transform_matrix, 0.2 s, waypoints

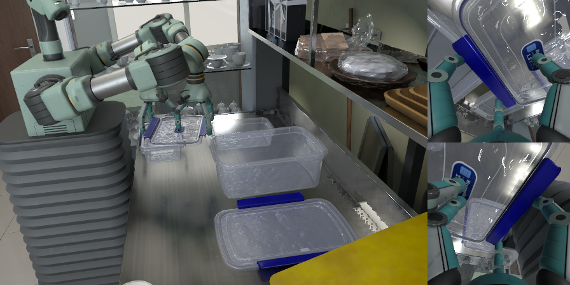R 326 -37 176, -1 0 -100, -98 19 1, 124, tips 0 -70 147, 60 35 146, -61 35 147. L 470 -89 176, 1 0 -100, -98 19 -1, 124, tips 0 70 146, 61 -35 146, -61 -35 147. Base. Camera 382 -1220 645, 10 90 -43, 99 -14 -5
right matrix: -0.186 -0.983 -0.008 0.326 -0.983 0.186 -0.003 -0.037 0.005 0.007 -1.000 0.176; gripper: 0.124; thumb: 0.000 -0.070 0.147; index: 0.060 0.035 0.146; middle: -0.061 0.035 0.147
left matrix: -0.190 -0.982 0.011 0.470 -0.982 0.189 -0.004 -0.089 0.002 -0.011 -1.000 0.176; gripper: 0.124; thumb: 0.000 0.070 0.146; index: 0.061 -0.035 0.146; middle: -0.061 -0.035 0.147
base: 0.000 0.000 0.000

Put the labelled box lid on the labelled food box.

right matrix: -0.187 -0.982 -0.005 0.329 -0.982 0.187 0.005 -0.039 -0.004 0.005 -1.000 0.176; gripper: 0.110; thumb: 0.000 -0.070 0.146; index: 0.061 0.028 0.147; middle: -0.059 0.027 0.148
left matrix: -0.179 -0.984 0.000 0.465 -0.984 0.179 0.007 -0.091 -0.007 0.001 -1.000 0.176; gripper: 0.110; index: 0.060 -0.029 0.147; middle: -0.062 -0.028 0.148
base: 0.005 0.024 0.000
